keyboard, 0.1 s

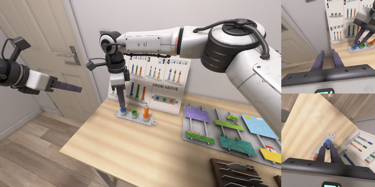R -87 333 357, 1 100 0, -18 0 98, 18. L -285 255 364, 28 70 65, 92 0 -39, 34. Base. Head -12 38. Camera 1270, 0 62 79, 100 0 0

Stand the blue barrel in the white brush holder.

R> f1 x5
